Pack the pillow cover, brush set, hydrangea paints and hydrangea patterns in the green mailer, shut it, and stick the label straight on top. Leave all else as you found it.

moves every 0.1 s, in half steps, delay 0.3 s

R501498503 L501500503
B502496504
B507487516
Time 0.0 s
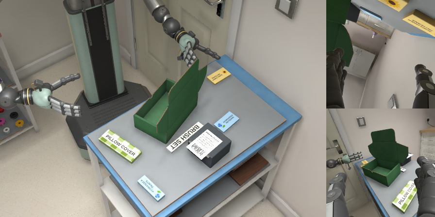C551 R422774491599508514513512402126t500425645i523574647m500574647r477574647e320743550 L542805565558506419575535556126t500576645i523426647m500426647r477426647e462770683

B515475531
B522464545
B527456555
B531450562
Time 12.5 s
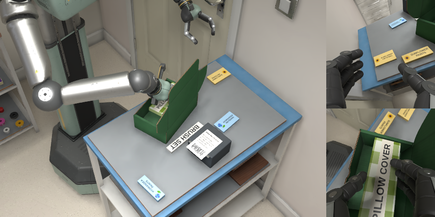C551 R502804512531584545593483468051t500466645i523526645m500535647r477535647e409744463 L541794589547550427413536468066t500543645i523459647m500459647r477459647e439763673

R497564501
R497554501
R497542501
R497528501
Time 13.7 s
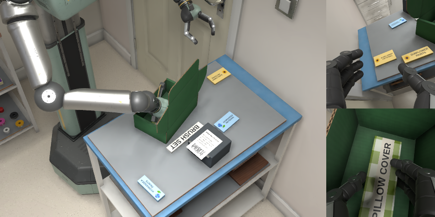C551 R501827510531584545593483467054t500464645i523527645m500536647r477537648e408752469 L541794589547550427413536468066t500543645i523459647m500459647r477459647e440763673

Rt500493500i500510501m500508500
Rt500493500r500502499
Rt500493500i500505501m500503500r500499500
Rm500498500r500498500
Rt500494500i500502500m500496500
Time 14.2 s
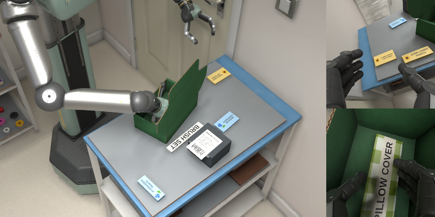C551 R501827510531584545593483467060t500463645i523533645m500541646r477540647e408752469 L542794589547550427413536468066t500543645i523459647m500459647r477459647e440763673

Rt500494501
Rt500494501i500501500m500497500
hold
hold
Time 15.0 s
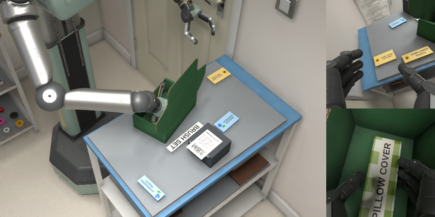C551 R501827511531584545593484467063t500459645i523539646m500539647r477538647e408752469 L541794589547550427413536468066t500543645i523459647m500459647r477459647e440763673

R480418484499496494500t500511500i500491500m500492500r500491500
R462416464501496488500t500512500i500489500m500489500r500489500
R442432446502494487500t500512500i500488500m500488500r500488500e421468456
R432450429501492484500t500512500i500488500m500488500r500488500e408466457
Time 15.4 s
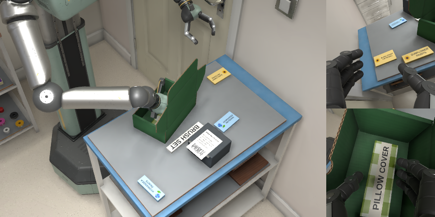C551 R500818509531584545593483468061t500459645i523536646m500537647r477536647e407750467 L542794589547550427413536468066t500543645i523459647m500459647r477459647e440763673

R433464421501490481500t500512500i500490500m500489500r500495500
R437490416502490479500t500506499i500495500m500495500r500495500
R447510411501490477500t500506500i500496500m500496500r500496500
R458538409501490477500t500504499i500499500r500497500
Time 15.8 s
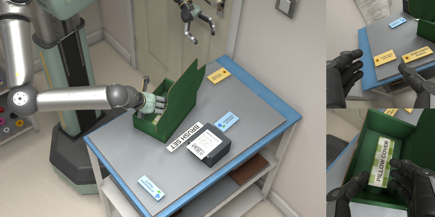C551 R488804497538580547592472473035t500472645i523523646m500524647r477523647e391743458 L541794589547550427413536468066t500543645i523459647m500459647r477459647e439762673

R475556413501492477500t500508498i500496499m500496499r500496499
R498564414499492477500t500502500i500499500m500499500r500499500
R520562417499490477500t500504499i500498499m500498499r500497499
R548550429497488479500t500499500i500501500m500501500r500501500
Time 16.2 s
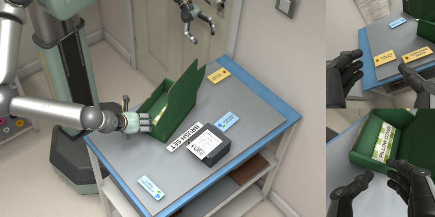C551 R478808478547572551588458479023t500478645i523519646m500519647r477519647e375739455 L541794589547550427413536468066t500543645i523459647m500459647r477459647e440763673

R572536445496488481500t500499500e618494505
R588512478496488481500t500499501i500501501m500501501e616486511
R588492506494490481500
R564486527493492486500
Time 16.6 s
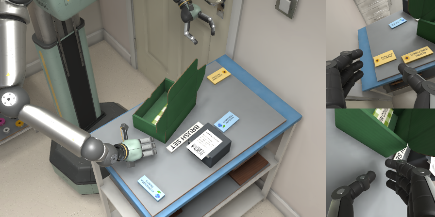C551 R485820462554564555581443486019t500481644i523517646m500518646r477517646e384742456 L541794589547550428413537468066t500543645i523459647m500459647r477459647e440763673

R537488528494496491500
R513492516
hold
R497498501500500500500
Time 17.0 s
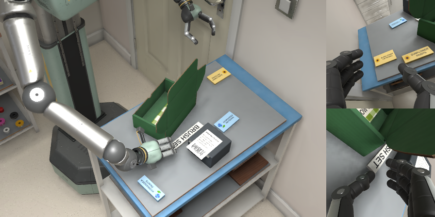C551 R501820463557559557575434494021t500480645i523518647m500519647r477518646e403740459 L542794589547550427413536468066t500543645i523459647m500459647r477459647e439762673

R499500502
hold
hold
R504502505
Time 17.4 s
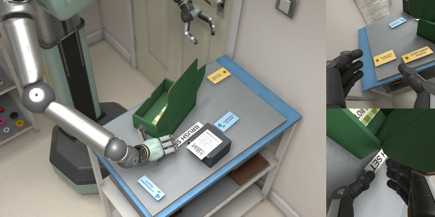C551 R502819464558559556574433495020t500480645i523518647m500518647r477518646e403740459 L541794589547550427413536468066t500543645i523459647m500459647r477459647e439762673

R510506510501498498500
R519510515
R523512516503498499500
R517516514503498499500
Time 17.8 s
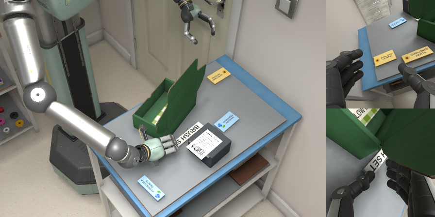C551 R503820465557559557574433495020t500480645i523518647m500518647r477518646e404741459 L541794589547550427413536468066t500543645i523459647m500459647r477459647e439762673

R512516511501498498500
R505516506
R501512503
R491510496499502502500
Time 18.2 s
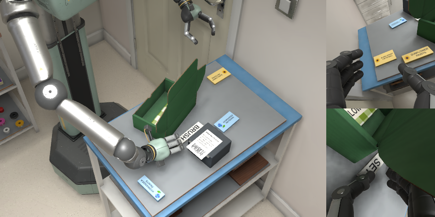C551 R507823468557557559574432495020t500480645i523518647m500518647r477518646e412741462 L542794589547550428413536468066t500543645i523459647m500459647r477459647e439762673

R485506490t500496501
R474506482499504504500t500494502
R465504476498506506500t500492502
R461504476498508506500t500491503
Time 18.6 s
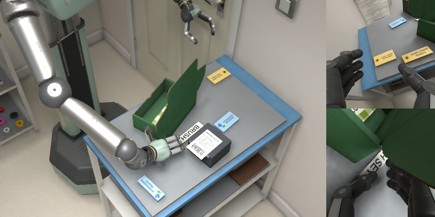C551 R508825468557557559573432495016t500485644i523518647m500518647r477518646e415741464 L541794589547550427413536468066t500543645i523459647m500459647r477459647e439762673

R461504476498508506500t500490503
R465498476498508506500t500497501
R467496477498508506500t500501500
R464498478500508507500t500503499
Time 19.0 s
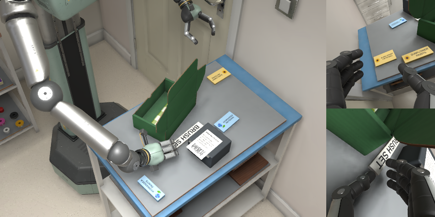C551 R501826463557560555576435492021t500480645i523518647m500518647r477518646e408742462 L542794589547550427413536468066t500543645i523459647m500459647r477459647e439762673

R464498475499510509500
R464498475499510509500
R464500475499510509500
R465498476499510509500
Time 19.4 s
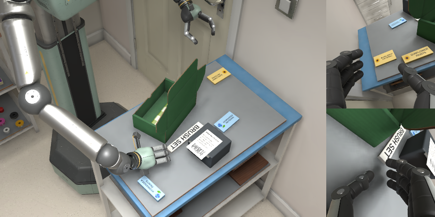C551 R494826458557564551578439488022t500479646i523518647m500518647r477518646e400742459 L541794589547550427413536468066t500543645i523459647m500459647r477459647e439762673

R465498476500510510500t500499500i500502500m500501500r500501500
R470494480499508509500t500497500i500503500m500503500r500503500
R475488483500508507500t500498500i500502500m500501500r500501500
R489478498500508507500t500496500i500504500m500504500r500504500
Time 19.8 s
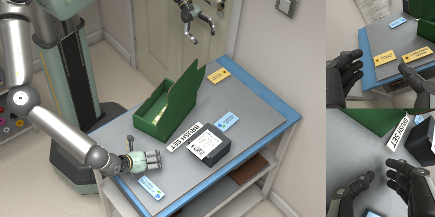C551 R487826452557568546581445482021t500480645i523518647m500518647r477518646e392741457 L541794589547550427413536468066t500543645i523459647m500459647r477459647e439762673

R507470514502508508500t500493500i500507500m500507500r500507500
R522478535507512512500i500506500
R531494547509516516500
R534500552508516517500r500502500
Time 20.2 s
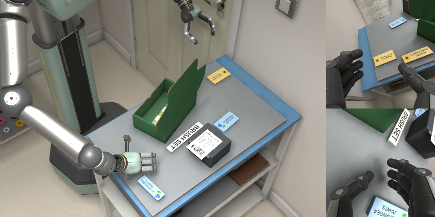C551 R483823450555571543583450477026t500477645i523521647m500521647r477521646e386740455 L541794589547550427413536468066t500543645i523459647m500459647r477459647e439762673

R533500547508516517500
R530498542506514516500
R522498532504512512500
R510498517
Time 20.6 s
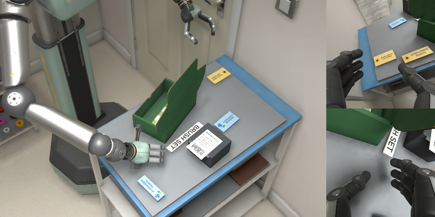C551 R490822459551575541585461465037t500472645i523526647m500527647r477527646e388742457 L541794589547550428413536468066t500543645i523459647m500459647r477459647e439762673

hold
hold
hold
R504498501500494493500t500504500i500496500m500496500r500497500
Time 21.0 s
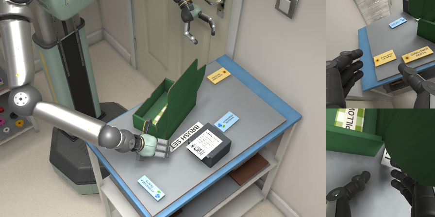C551 R494822464549578540585469458038t500472645i523526647m500527647r477527646e392744458 L542794589547550427413536468066t500543645i523459647m500459647r477459647e439762673

R511498502498488484500t500506500i500494500m500494500r500495500
R518496502499480477500
R521496502496476473500t500506500i500495500m500495500r500495500
R523494501496476471500t500502500i500499500m500498500r500499500
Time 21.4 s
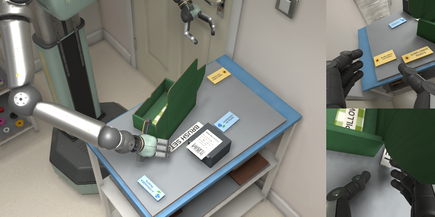C551 R495822464550576541585465460035t500473645i523525647m500526647r477526646e392744458 L541794589547550427413536468066t500543645i523459647m500459647r477459647e439762673

R521496505498476472500t500506498i500497499m500496499r500497499
R524498504498476472500t500501500i500499500m500499500r500498500
R525498505496476471500t500502500i500498500m500498500r500499500
R525504512496478473500i500499500r500501500
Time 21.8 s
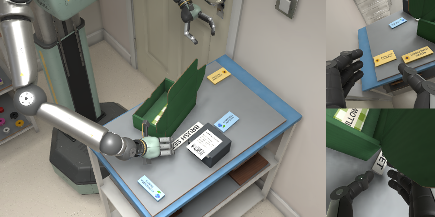C551 R499821465556568548583450474025t500478645i523520647m500521647r477521646e396744459 L541794589547550428413536468066t500543645i523459647m500459647r477459647e439762673

R523508516499484480500t500505499i500497499m500497499r500499500
R519514515500490486500t500501500i500499500m500499500r500498500
R512516511498494492500
R504516508498496496500t500498500
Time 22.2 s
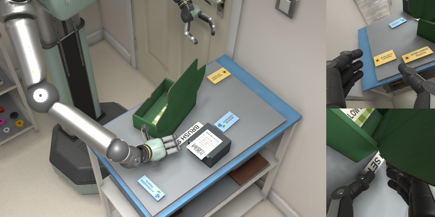C551 R505821467560556557573432490021t500480645i523519647m500519647r477520646e405743461 L541794589547550428413536468066t500543645i523459647m500459647r477459647e439762673

R502512504
R499508502500500500500t500497501
Rt500495502
Rt500494503
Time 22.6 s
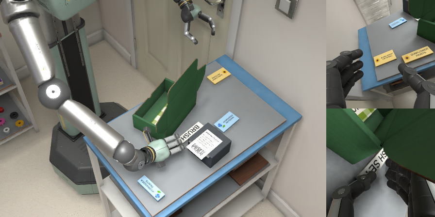C551 R508824468560553560569428494017t500484644i523518647m500518647r477518646e413743465 L541794589547550427413536468066t500543645i523459647m500459647r477459647e439762673

Rt500493503
Rt500492503
Rt500491503
R496506499t500490503
R492506497499502502500
R486506495t500489503
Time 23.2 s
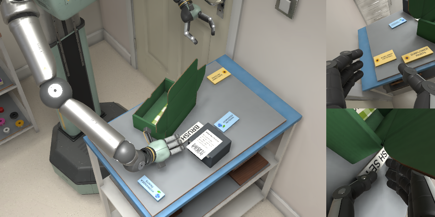C551 R508824468560552560569428494016t500484644i523518647m500518647r477518646e415743465 L541794589547550427413536468066t500543645i523459647m500459647r477459647e440762673

R481506492501504503500t500488503
R482506490
R484506492t500487504
Rt500486504
R489508498
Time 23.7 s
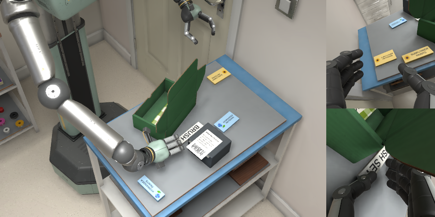C551 R507824468561553559569428493016t500484644i523518647m500518647r477518646e412743465 L542794589547550427413536468066t500543645i523459647m500459647r477459647e440763673

Rt500486503
Rt500486503
hold
Rt500484503i500501500m500501500r500501500
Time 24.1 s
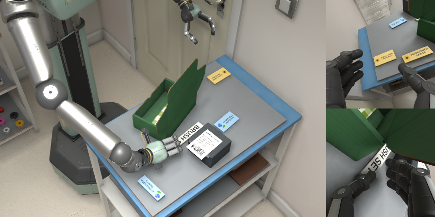C551 R506824466561552559569428492018t500482645i523518647m500518647r477518646e412743464 L541794589547550427413536468066t500543645i523459647m500459647r477459647e440762673

R488502497504504505500t500480502i500505500m500505500r500504500
R485496494509508508500t500477502i500506500m500506500r500505500
R483498496514514512500t500478501
R481506499520520514500t500481501
R481510504523522516500
R481510506525522517500t500486501
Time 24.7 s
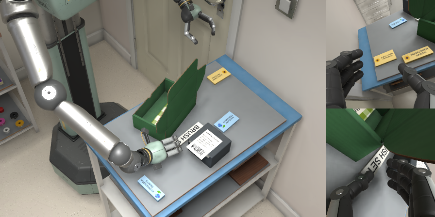C551 R506823466562552559570430488027t500476645i523521647m500521647r477521646e410743463 L542794589547550427413536468066t500543645i523459647m500459647r477459647e440763673

R483510508525524517500t500487501
R484512506523524516500t500489501
R489514505520520514500t500495501
R495506507516516508500t500509500
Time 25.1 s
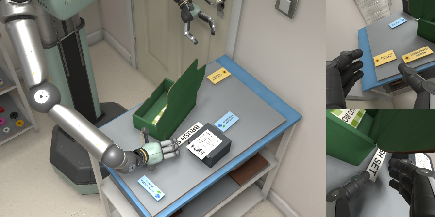C551 R503823466566549558573440467036t500470645i523524647m500524647r477523646e405747464 L541794589547550427413536468066t500543645i523459647m500459647r477459647e440762673

R500510510512510503500t500513499
R503512509t500501499i500499500m500499500
R508510510t500500499
R506508509t500501500
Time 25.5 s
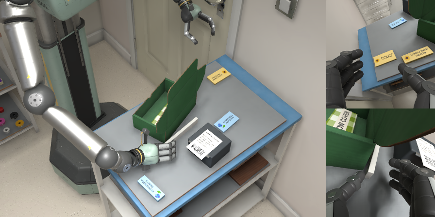C551 R502825467569547555572454448044t500462646i523524647m500524647r477523646e399752466 L541794589547550427413536468066t500543645i523459647m500459647r477459647e440762673

R504508508t500505500
R501508506t500505501i500498500m500498500r500498501
Rt500507500i500495500m500494500r500494500
R499506502t500509501i500491500m500491500r500491500
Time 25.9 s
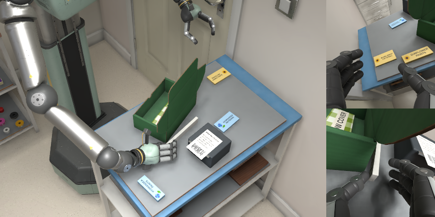C551 R503827469570545555571455446036t500470644i523523647m500523647r477523646e401753468 L541794589547550427413536468066t500543645i523459647m500459647r477459647e440762673

Rt500510501i500495500m500494500r500494500
Rt500504501i500495500m500494500r500495500
Rt500505500i500496500m500496500r500496500
Rt500503499i500498500m500498500r500498500
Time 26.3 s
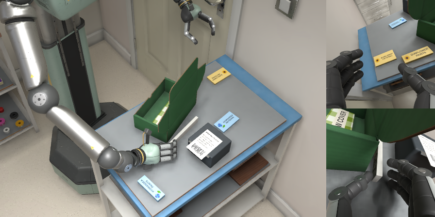C551 R503828469570545555571456446023t500478644i523519647m500519647r477519647e402753468 L541794589547550427413536468066t500543645i523459647m500459647r477459647e440763673

Rt500508497i500496499m500496499r500495499
Rt500512495i500495498m500493497r500493497
Rt500512495i500494498m500492497r500492497
Ri500495498m500491497r500491497
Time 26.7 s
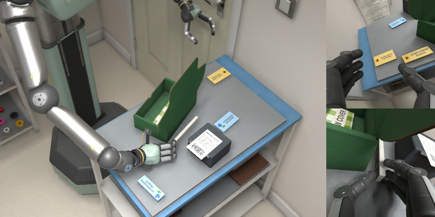C551 R504828469570545555571455446013t500483645i523514647m500514647r477516647e402753468 L541794589547550427413536468066t500543645i523459647m500459647r477459647e440762673

R496502502t500508497
Rm500490496
Rr500494498
Rt500506497
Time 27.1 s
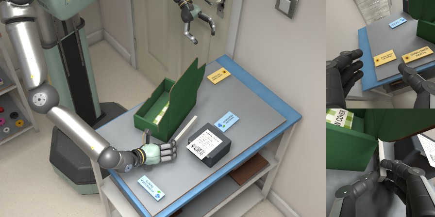C551 R504828469571545555571455446009t500488644i523509645m500514647r477514646e402753468 L542794589547550427413536468066t500543645i523459647m500459647r477459647e440762673

Rt500506498i500501501m500491497
Rt500505498
hold
R491502499
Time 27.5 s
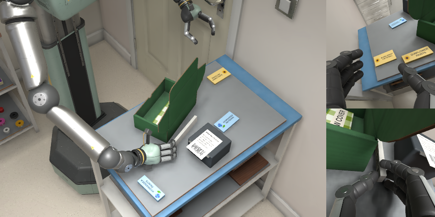C551 R504828469571545555571455446008t500488644i523507644m500514647r477513646e402753468 L541794589547550427413536468066t500543645i523459647m500459647r477459647e439762673

R486498493r500495498
R479496485502502504500t500504499r500495499
R475494480505504506500r500497499
R471494475506504509500t500502500i500502501m500492498r500501501
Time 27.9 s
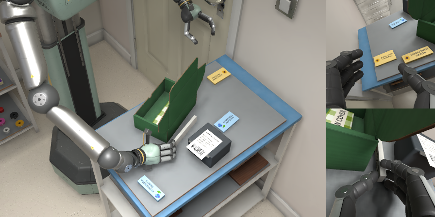C551 R503828469571545555571455446009t500488644i523508645m500514647r477513646e402753468 L541794589547550427413536468066t500543645i523459647m500459647r477459647e439762673

R468494473508506510500m500495499r500502501
R468494473509508511500t500501500m500496499r500501501
R466494475511508512500i500502500r500501500
R467492477513508513500
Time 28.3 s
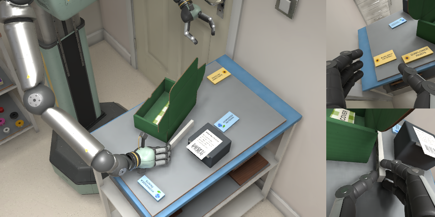C551 R498827464570547554571460442009t500486645i523509645m500513647r477510646e399752466 L541794589547550427413536468066t500543645i523459647m500459647r477459647e439762673

R466492479513510516500t500501499e479490488
R463494480516512518500m500497498e475490490
R462494484518514520500m500497499e477494491
R462492484520516521500t500502499m500496498
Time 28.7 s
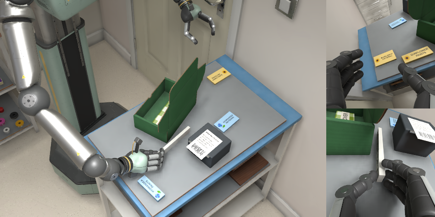C551 R491826458569549554571473435010t500486645i523511646m500513647r477511646e396750464 L541794589547550427413536468066t500543645i523459647m500459647r477459647e439762673

R462492484520516521500m500496499
R462494484521514519500
R463494487524514519500t500503499
R464494485525516520500
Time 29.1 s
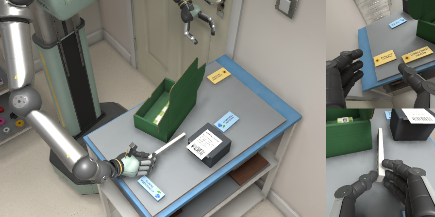C551 R483825454567552553565493425010t500485645i523511646m500513647r477512646e390749462 L541794589547550427413536468066t500543645i523459647m500459647r477459647e439762673

R466494489524514519500
R471494492519512515500
R479496495514508512500t500502499m500497499
R487498498507504507500t500501500m500499500
